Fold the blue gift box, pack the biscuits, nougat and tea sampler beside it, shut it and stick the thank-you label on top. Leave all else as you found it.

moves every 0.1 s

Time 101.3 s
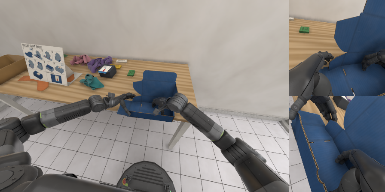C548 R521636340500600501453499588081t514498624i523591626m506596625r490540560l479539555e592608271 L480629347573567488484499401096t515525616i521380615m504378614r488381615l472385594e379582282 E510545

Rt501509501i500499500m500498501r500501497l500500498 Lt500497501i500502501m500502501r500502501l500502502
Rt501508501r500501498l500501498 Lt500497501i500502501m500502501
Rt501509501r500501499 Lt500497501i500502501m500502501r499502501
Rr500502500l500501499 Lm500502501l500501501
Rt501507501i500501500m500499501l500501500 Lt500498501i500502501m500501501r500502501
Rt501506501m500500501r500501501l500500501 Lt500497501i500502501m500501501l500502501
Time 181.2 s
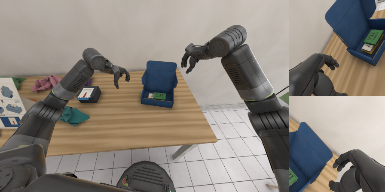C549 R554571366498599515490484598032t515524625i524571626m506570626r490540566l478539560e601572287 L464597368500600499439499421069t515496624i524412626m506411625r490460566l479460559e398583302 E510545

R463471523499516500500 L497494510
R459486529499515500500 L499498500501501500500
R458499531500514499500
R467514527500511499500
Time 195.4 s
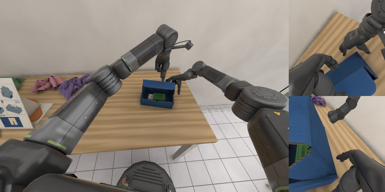C549 R549624378482597482430500571096t515488623i524605625m507606625r491541566l479539559e587563296 L526589366493592461483461410063t515492624i523414625m506414625r490459566l478461559e462558321 E510545

R498498498
hold
hold
hold
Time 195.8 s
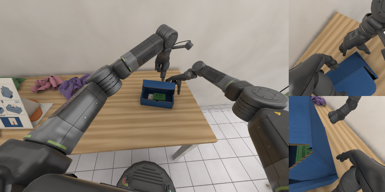C549 R548624378482597482430500571096t515488623i524605625m507606625r491541566l479539559e588563296 L526589366493592461483461410063t515492624i523414625m506414625r490459566l478461559e462558321 E510545

R497501496 L497505494502500500500
R495503493 L496512489503500499500e484511502
R494505490 L496516486504500499500e479511502
R494504491 L496515487505500499500t500498500i500502500m500501500e481511501
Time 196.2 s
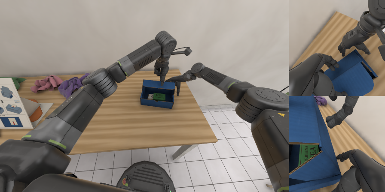C549 R547626375482597482430500571096t515488623i524605625m507606625r491541566l479539559e590563295 L525594362494594466483465408063t515492624i523414625m506414625r490459566l478461559e457561321 E510545

R496503493 L497512488510500498500t500494500m500502500e480513501
R498500497 L497510491516500497500t501489500i500505500m500505500r500500498l501499498
L497508492519500496500t501481498i500509500m500509499r500500497
L498508492519500496500t501481498i500509500m500509499l501500497
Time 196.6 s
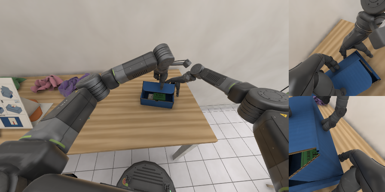C549 R546626374482597482430500571096t515488623i524605625m507606625r491541566l479539559e591563294 L525598360498599488482488402045t515481624i523421625m506421625r490459564l479460558e448567322 E510545

R499499499 L498508493519500497500t500492499i500503499m500503499r500500497l500500498
L498508494519500497500i500502500m500502500
L498509495519500497500t500502500i500499500m500499500r500500501l500500501
L498510495520500497500
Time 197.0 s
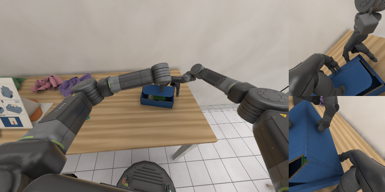C549 R546626374482597482430500571096t515488623i524605625m507606625r491541566l479539559e591563294 L524601358503599515482515403042t515480623i523422625m506423624r490459563l479461557e441572321 E510545

L498509496520500496500t500501500m500499500
L498510496519499496500t500498500i500501500m500502500
L498511495519499497500e493512495
L498513495520500497500t500501501i500502500m500501501r500500503l500500502e494513495
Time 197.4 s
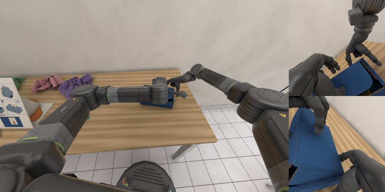C548 R546626375482597482430500572096t515488623i523605625m507606625r491541566l479539559e591564294 L524605357508591541484542411042t515481624i523423625m506424624r490459564l479461557e437578319 E510545

L498513495520500497500t500498501i500501500m500499501r500500502e495515494
Ri501502499 L498515494519500497500t500501501i500502500m500501501r500500502l500500502e497518493
L498514493515500497500t500496500m500501500e499515493
L498515493510500498500t501493499i500503500m500503499r500500498l500500499
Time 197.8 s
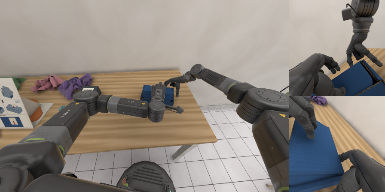C548 R546626375482597482430500572096t515488623i523605625m507606625r491541566l479539559e591564294 L524610355512579560485562423041t515481624i523425625m506425625r490459566l479461560e436584316 E510545

L498510495502499500500t501492499i500503500m500503499l500500498
L498506497495499501500t501494499r500500497l501500497
L498502497493499502500t500503501i500499500m500500501r500500502l500500501
Ri502503499 L498501496494500502500t500509501i500496500m500496501r500500502l500500502
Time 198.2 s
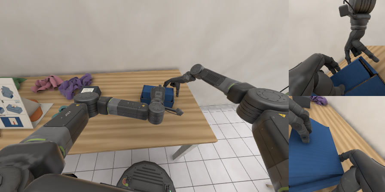C549 R546627375481597482430500572096t515488623i523605625m507606625r491541566l479539559e591564294 L523613353511582556485557419037t515478624i524425625m506425625r491460565l479461558e435586316 E510545

L498501495494500502500
L498501494494500501500t500504500i500498500m500498500
L498501494494500501500t500503500i500497500m500497500
L498502494494500501500m500497500
